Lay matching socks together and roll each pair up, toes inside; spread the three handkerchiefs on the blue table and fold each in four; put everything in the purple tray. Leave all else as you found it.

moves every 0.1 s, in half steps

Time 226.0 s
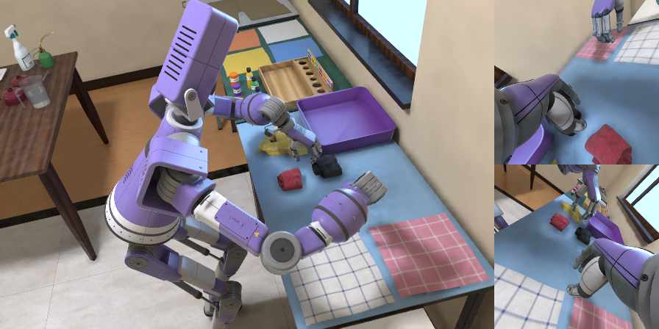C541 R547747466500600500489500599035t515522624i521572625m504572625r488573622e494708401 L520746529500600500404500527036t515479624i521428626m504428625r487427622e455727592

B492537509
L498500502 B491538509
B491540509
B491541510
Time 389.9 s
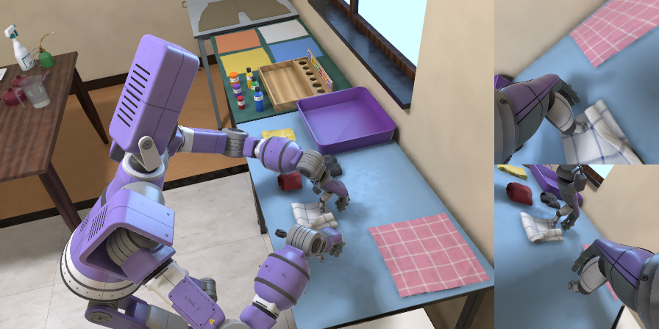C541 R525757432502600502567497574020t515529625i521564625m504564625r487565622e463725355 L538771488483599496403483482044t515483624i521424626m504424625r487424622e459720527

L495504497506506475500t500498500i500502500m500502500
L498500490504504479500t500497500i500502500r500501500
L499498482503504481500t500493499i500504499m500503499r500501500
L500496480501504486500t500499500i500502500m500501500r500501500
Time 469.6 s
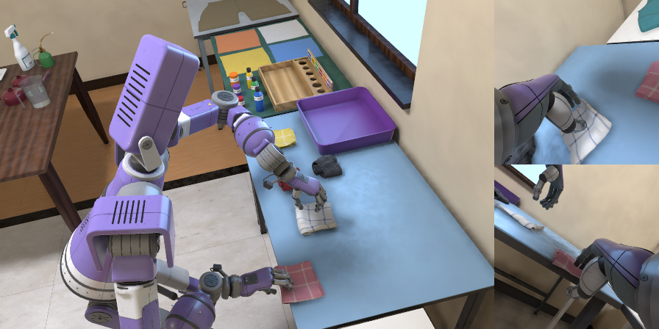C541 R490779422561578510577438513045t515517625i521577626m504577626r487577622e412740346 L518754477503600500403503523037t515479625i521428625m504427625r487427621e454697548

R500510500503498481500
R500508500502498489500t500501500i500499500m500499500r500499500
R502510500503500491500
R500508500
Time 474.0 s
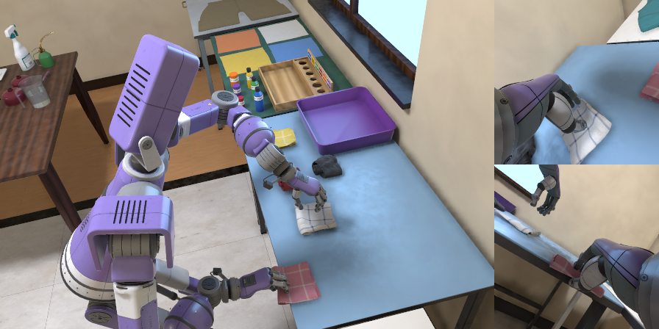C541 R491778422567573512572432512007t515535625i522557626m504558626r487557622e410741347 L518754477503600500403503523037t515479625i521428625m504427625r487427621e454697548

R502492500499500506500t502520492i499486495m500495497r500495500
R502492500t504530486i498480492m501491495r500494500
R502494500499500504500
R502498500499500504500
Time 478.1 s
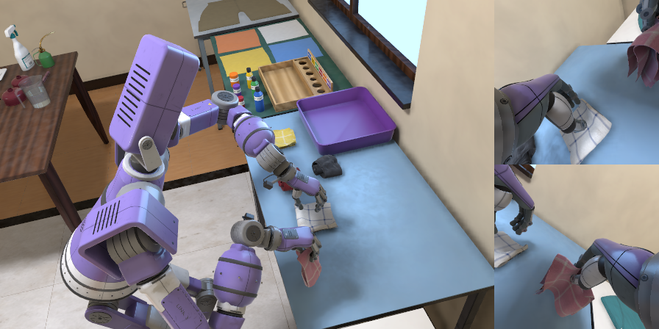C541 R513744427530595505594470516000t516542623i521555627m504552624r487547622e449738357 L518754477503600500403503523037t515479625i521428625m504427625r487427621e454697548

R532468507500500510500
R532472507499500508500
R534474506499500506500
R534476506499500506500
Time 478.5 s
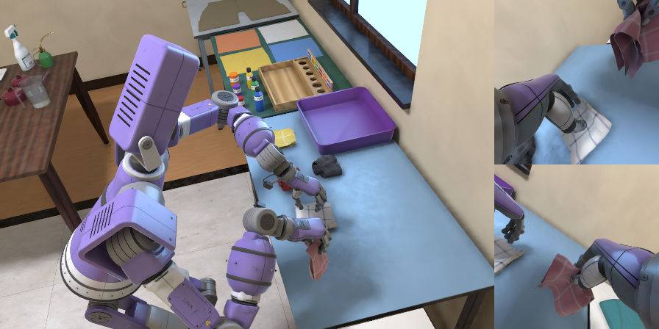C541 R520738428523597504596476517000t516542623i521555627m504552624r487547622e458734361 L518754477503600500403503523037t515479625i521428625m504427625r487427621e454697548

R532478507499502506500
R523484504
R517488503498500502500
hold
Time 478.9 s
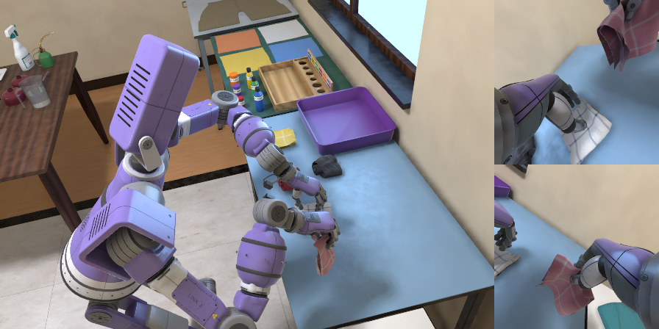C541 R525735429520598503596480516000t516542623i521555627m504552624r487547622e464732365 L518754477503600500403503523037t515479625i521428625m504427625r487427621e454697548

hold
hold
hold
hold
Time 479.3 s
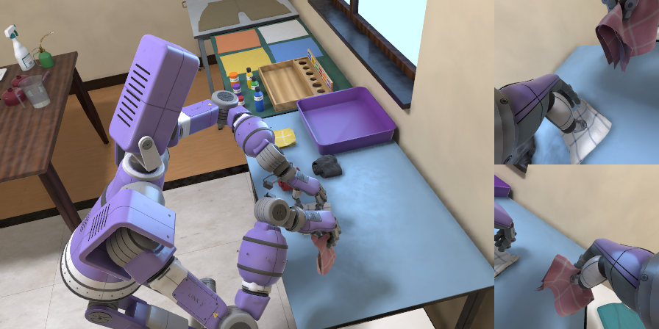C541 R525734429520598503597480517000t516542623i521555627m504552624r487547622e464731365 L518754477503600500403503523037t515479625i521428625m504427625r487427621e454697548

hold
hold
hold
hold
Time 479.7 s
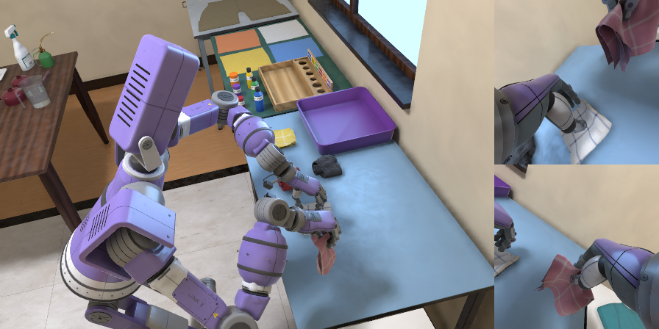C541 R525734429520598503597480517000t516542623i521555627m504552624r487547622e464731365 L518754477503600500403503523037t515479625i521428625m504427625r487427621e454697548

hold
hold
hold
hold
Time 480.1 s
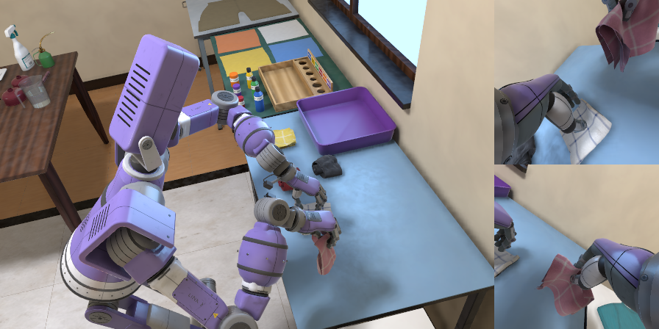C541 R525734429520598503597480517000t516542623i521555627m504552624r487547622e464731365 L518754477503600500403503523037t515479625i521428625m504427625r487427621e454697548

hold
hold
hold
B500502500
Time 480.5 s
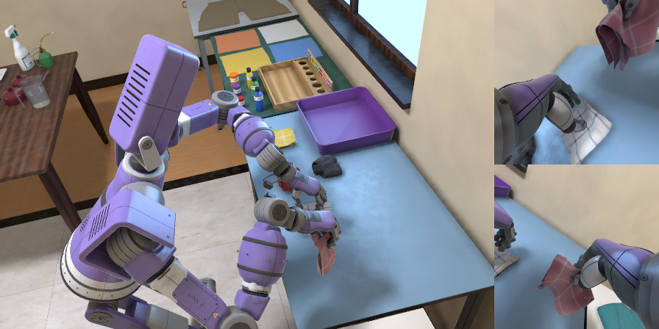C541 R525734429520598503597480517000t516542623i521555627m504552624r487547622e464731365 L518754477503600500403503523037t515479625i521428625m504427625r487427621e454697548

B500505501
B500509502
R500500502 B500514503
B499518504
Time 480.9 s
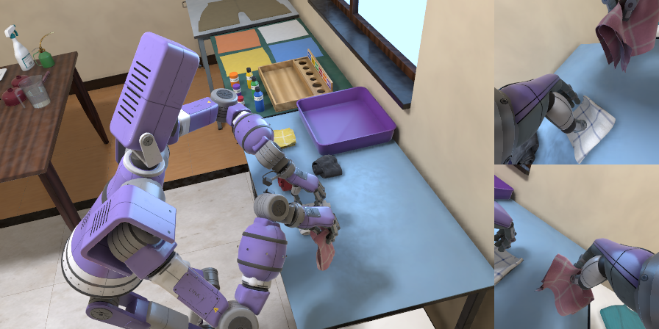C541 R525734434520598503596480517000t516542623i521555627m504552624r487547622e464731369 L517754481503600500403503522037t515479625i521428625m504427625r487427621e453697551

B499522504
B499526505
B499529505
B499531506
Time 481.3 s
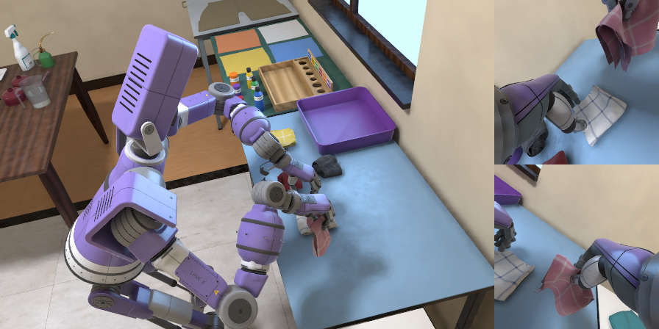C541 R524734447520598504596480518000t516542623i521555627m504552624r487547622e463731380 L515754494503600500402503521037t515479625i521428625m504427625r487427621e451697562

B499534507
B499536508
B499537508
B499539508
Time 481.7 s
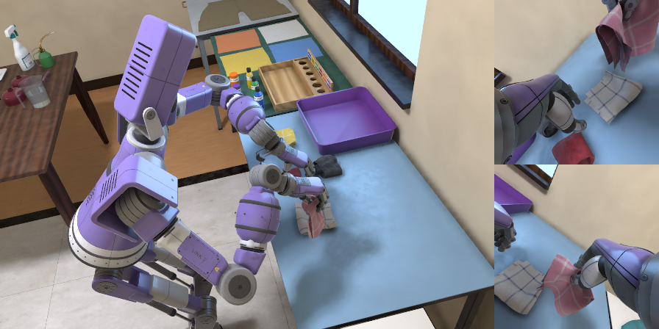C541 R521734465520598504596480521000t516542623i521555627m504552624r487547622e463731396 L512754512503600500402503519037t515479625i521428625m504427625r487427621e446697578

B499541508
B499541508
B499541508
B498540508
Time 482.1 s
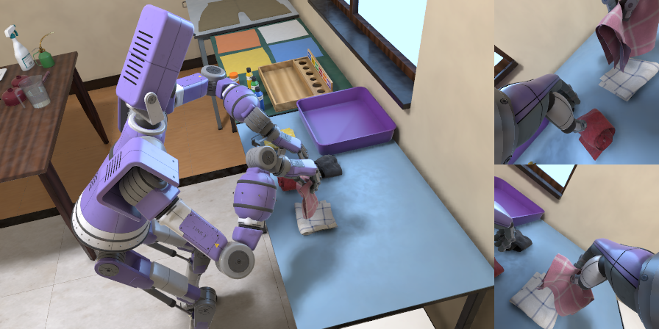C541 R519734482520598504595480523000t516542623i521555627m504552624r487547622e462731414 L509754529503600500401503517037t515479625i521428625m504427625r487427621e441697596

B498539507
B499538507
B499535507
B499534507
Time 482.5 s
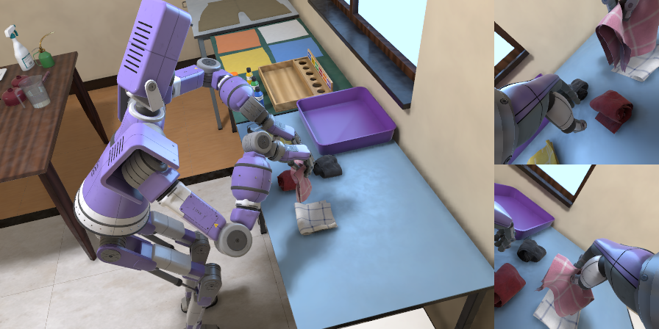C541 R516734500520598505595480525000t516542623i521555627m504552624r487547622e460731431 L505754547503600500401503514037t515479625i521428625m504427625r487427621e435697612

B499530506
B499528506
B499525505
B500521504
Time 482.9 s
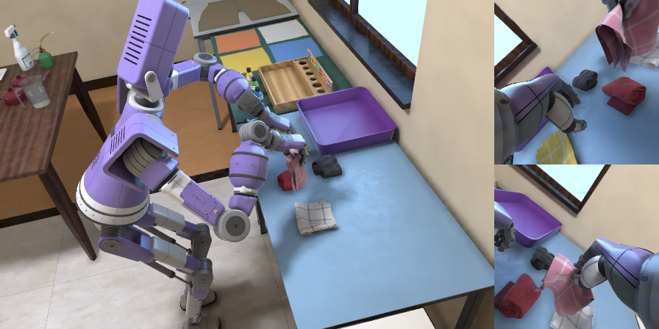C541 R513734515520598505594480526000t516542623i521555627m504552624r487547622e459731444 L501754562503600500401503513037t515479625i521428625m504427625r487427621e431697625

B500517503
B500513503
B500509502
hold
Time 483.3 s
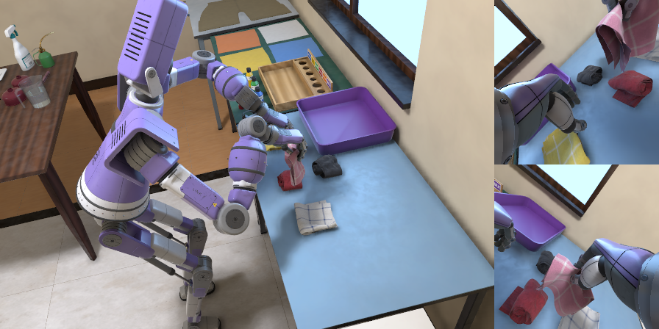C541 R512734521520598505594480527000t516542623i521555627m504552624r487547622e458731451 L500754568503600500401503512037t515479625i521428625m504427625r487427621e429697631

hold
hold
hold
hold
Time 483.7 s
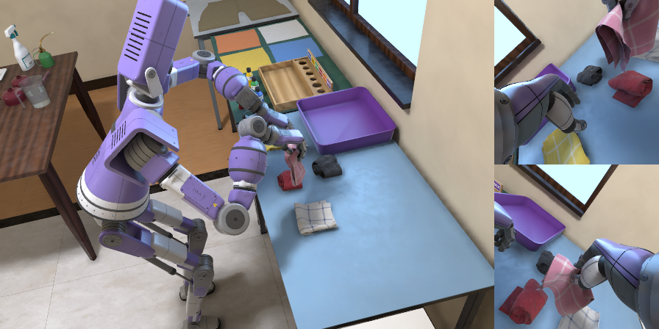C541 R512734521520598505594480527000t516542623i521555627m504552624r487547622e458731451 L500754567503600500401503512037t515479625i521428625m504427625r487427621e429697631

hold
hold
hold
hold
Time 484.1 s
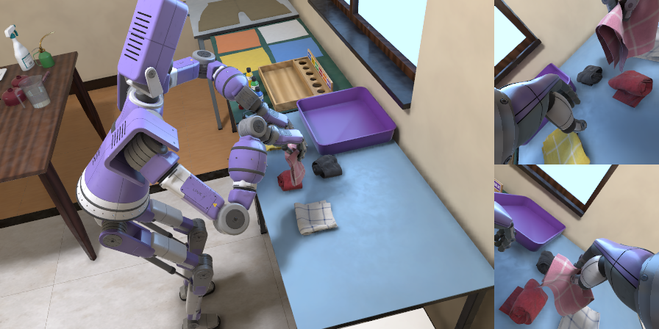C541 R512734521520598505594480527000t516542623i521555627m504552624r487547622e458731451 L500754567503600500401503512037t515479625i521428625m504427625r487427621e429697631

hold
hold
hold
hold
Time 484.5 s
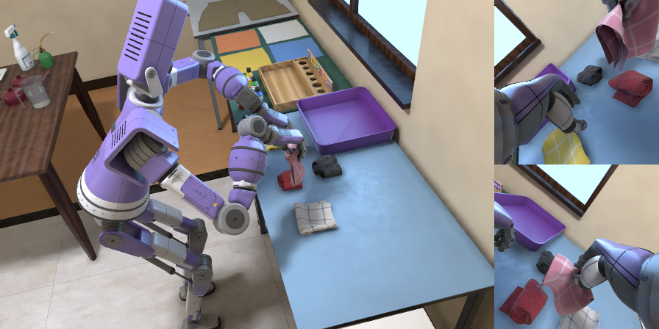C541 R512734521520598505594480527000t516542623i521555627m504552624r487547622e458731451 L500754567503600500401503512037t515479625i521428625m504427625r487427621e429697631

hold
hold
hold
hold
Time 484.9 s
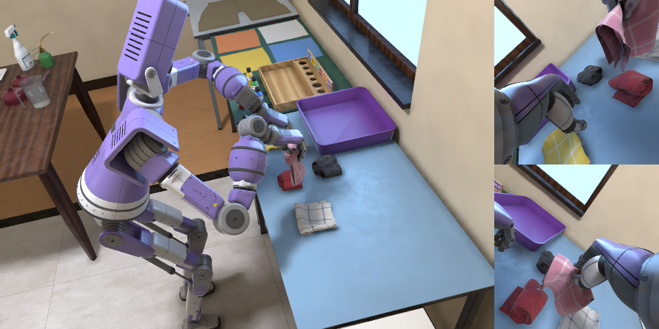C541 R512734521520598505594480527000t516542623i521555627m504552624r487547622e458731451 L500754567503600500401503512037t515479625i521428625m504427625r487427621e429697631

L497500507
L495500515500498502500t500501500i500499500
L491502528501496504500
L488502537499494504500m500499500r500499500
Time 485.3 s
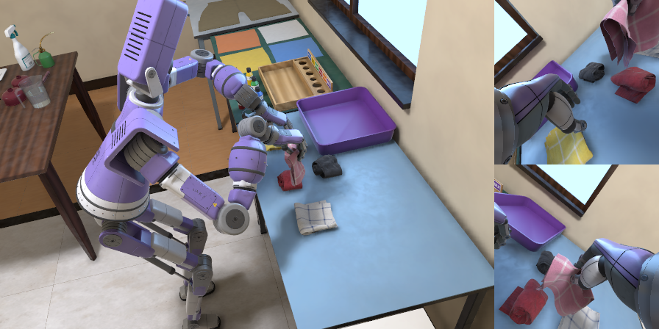C541 R512734521520598505594480527000t516542623i521555627m504552624r487547622e458731451 L498754571502600500401501510038t515480625i521427625m504427625r487427621e427696632

L485504543499492506500
L486504545501492506500t500501500i500499500
L485506543501492506500
L485508541501492506500t500501500m500499500r500499500
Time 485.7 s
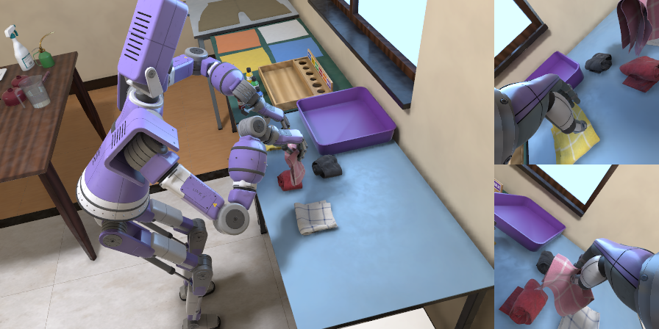C541 R512734521520598505594480527000t516542623i521555627m504552624r487547622e458731451 L496755579498600500400498505039t515480625i521426625m504426625r487426621e421695636

L483510540499492506500
L484510537499492506500t500501500i500499500
L484512535501492506500
L484514533501492506500t500501500m500499500r500499500e483490509
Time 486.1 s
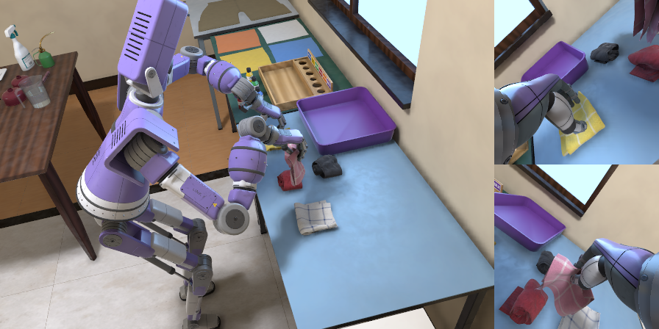C541 R512734521520598505594480527000t516542623i521555627m504552624r487547622e458731451 L492758588493600500400493499041t515481625i521425626m504425625r487425621e416694638

L480516534501490508500
L480518534499488508500t500501500i500499500
L480526534499486508500
L481532532499486506500t500501500m500499500r500499500
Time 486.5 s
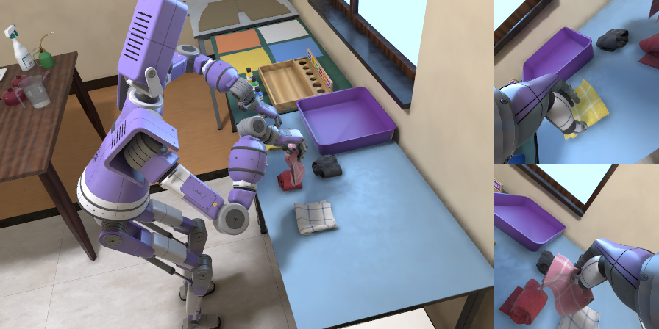C541 R512734521520598505594480527000t516542623i521555627m504552624r487547622e458731451 L487762595488599499401488490042t515482625i521424626m504424625r487424621e412693640

L484536523499486506500
L488536514501488506500
L495538505501492504500
L498540502
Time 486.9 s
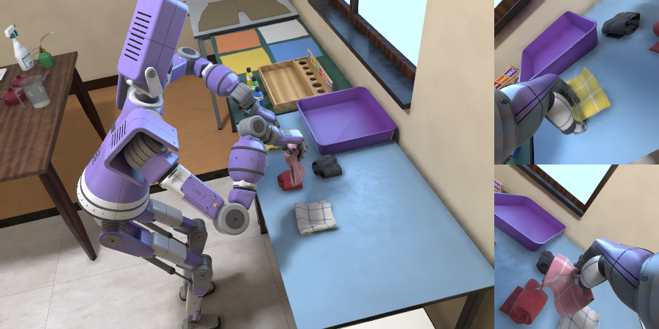C541 R512734521520598505594480527000t516542623i521555627m504552624r487547622e458731451 L485770597485599497403484483043t515482625i521424626m504424625r487423621e412696640

L498532500
L500520498
L500510500
hold
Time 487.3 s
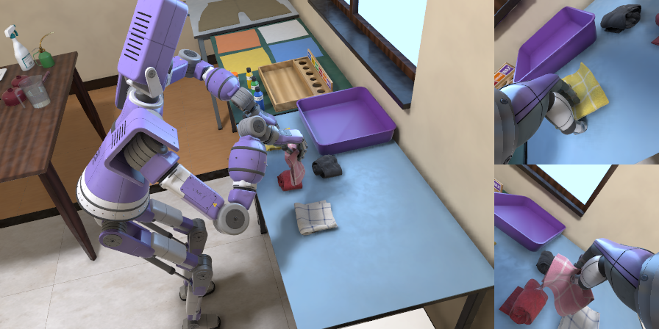C541 R512734521520598505594480527000t516542623i521555627m504552624r487547622e458731451 L485774597485599498403484483043t515482625i521424626m504424625r487423621e412698639

L500500500
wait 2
L500500500
L500508500
L500514500
L500514500
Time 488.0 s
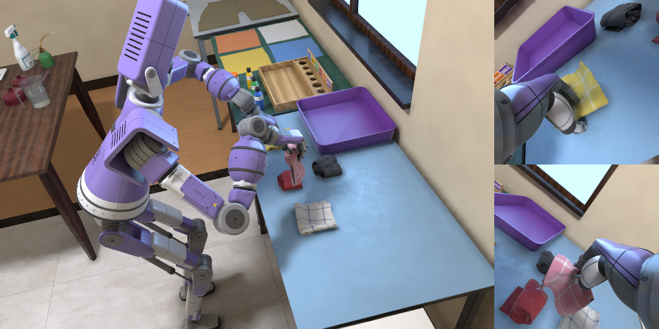C541 R512734521520598505594480527000t516542623i521555627m504552624r487547622e458731451 L485775597485599498403485483042t515482625i521425625m504424625r487423621e412699639

L500512500
L498510500
L496508501
L492506499i500497501m501498501
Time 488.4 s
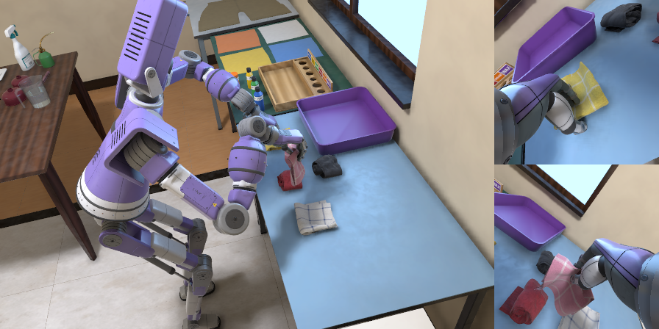C541 R512734521520598505594480527000t516542623i521555627m504552624r487547622e458731451 L485775597486599498403486483042t515482625i521426625m504425625r487423621e412699639

L487506498498498502500i500496501
L477508496
L468508493i500498500m500499500
L462508493
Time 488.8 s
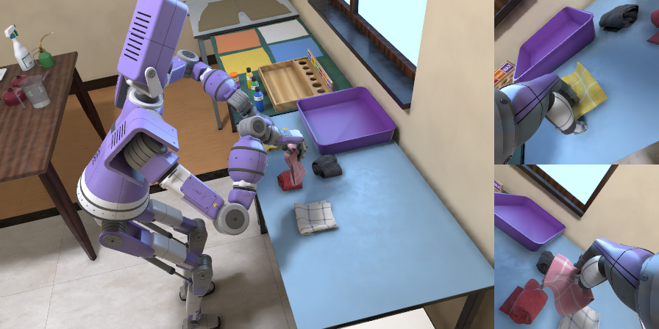C541 R512734521520598505594480527000t516542623i521555627m504552624r487547622e458731451 L481775596486599497403486482045t515482625i521422626m504423625r487423621e410699640

L462508494501500504500
L462508494i500501500
L460508495i500502500
L460508493m500501500
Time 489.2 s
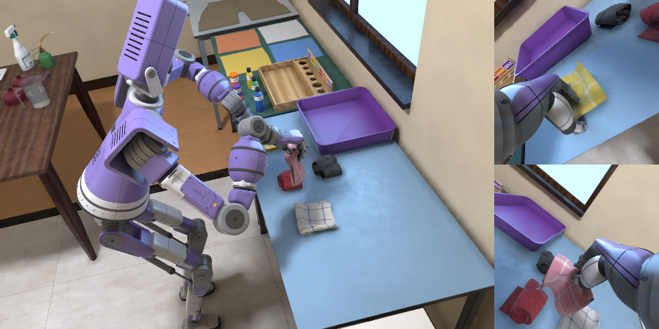C541 R512734521520598505594480527000t516542623i521555627m504552624r487547622e458731451 L474775595486599497403486482045t515482625i521422625m504423625r487423621e406698641

L460508493i500502500
L460508495i500502500
L460508495
L460506495
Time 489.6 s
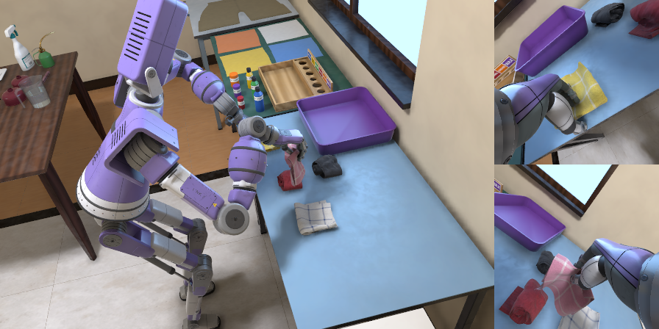C541 R512734521520598505594480527000t516542623i521555627m504552624r487547622e458731451 L468775594486599497403486482044t515482625i521424625m504424625r487423621e401698642

L462506493i501502500
L462508493
L462508493
L462506494
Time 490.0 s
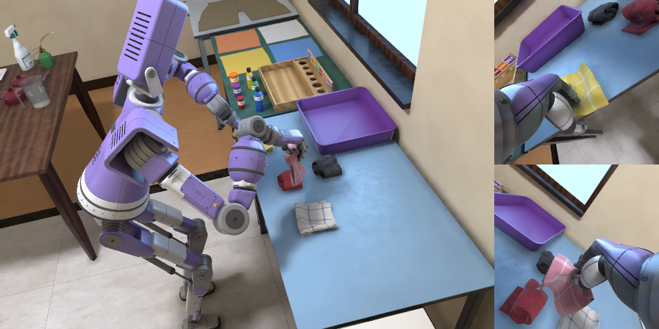C541 R512734521520598505594480527000t516542623i521555627m504552624r487547622e458731451 L460775592486599497403486482043t515482625i522425625m504424625r487423621e397697643

L464506494m499500501
L471506497i499500500
L481508497i499499500
L490508500m500499500
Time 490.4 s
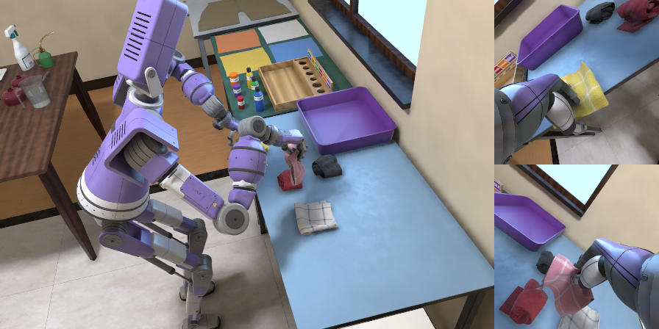C541 R512734521520598505594480527000t516542623i521555627m504552624r487547622e458731451 L456775591486599497403486482042t515482625i521425625m503425625r487423621e394697644

hold
L494508501
Li500499501m500499501
L500500500500500500500t500501500i500498501m500498501r500499500
L496498503502498498500
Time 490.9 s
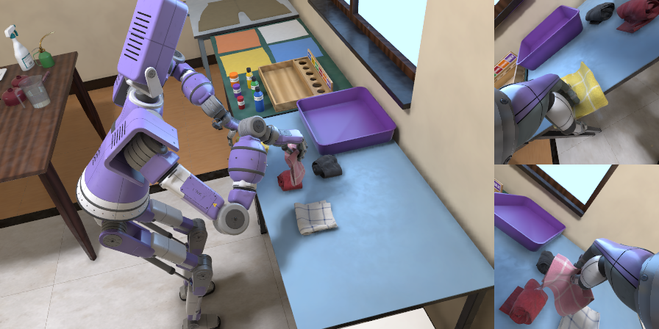C541 R512734521520598505594480527000t516542623i521555627m504552624r487547622e458731451 L456775591487599497403486482044t515483625i521423626m504423626r487423621e394697644

L491498504503498493500i500498500m500498500
L488502502503498483500m500499500
L490504500505500473500
L492508499507500468500i500501500m500501500
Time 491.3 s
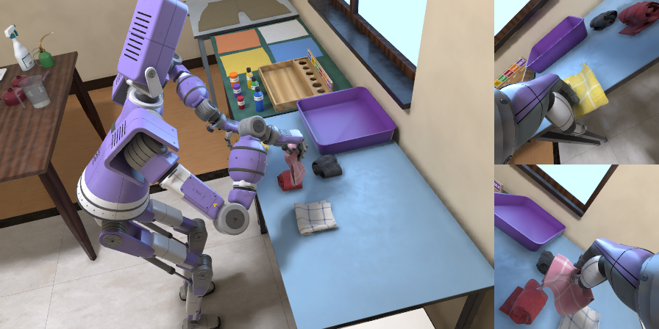C541 R512734521520598505594480527000t516542623i521555627m504552624r487547622e458731451 L454775591501600501402501481046t515483625i521422626m504422626r487423621e390697644

L494508499506500466500
L494510499506500466500
L493510497506500466500
L495510497506500466500
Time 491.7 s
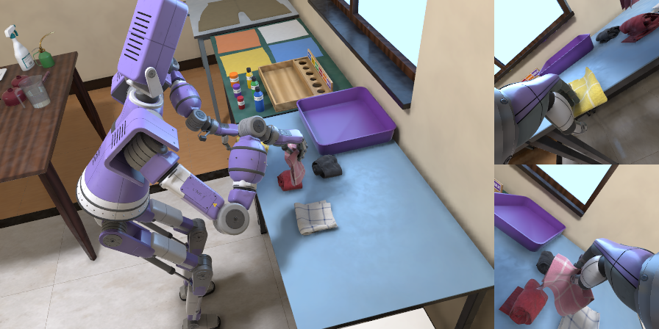C541 R512734521520598505594480527000t516542623i521555627m504552624r487547622e458731451 L454777591521598505404521481045t515483625i521423626m504423626r487422621e387700643

L498510500506500466500
L498510500507500468500
L498510498505500469500
L498510498507500468500
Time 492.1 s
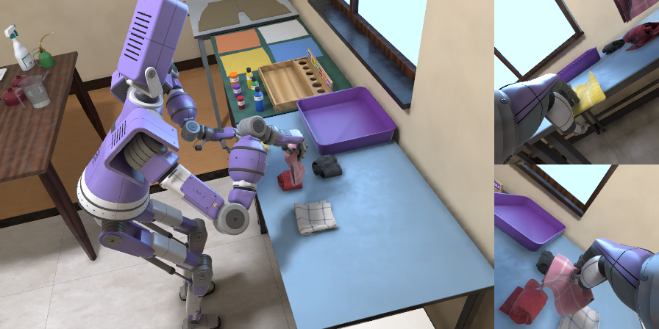C541 R512734521520598505594480527000t516542623i521555627m504552624r487547622e458731451 L454779591545589509413546483045t515483625i521423626m504423626r487422621e385706641

L498510500507500468500e506532487
L498512500507500468500
L498510500505500471500
L498510498504500479500
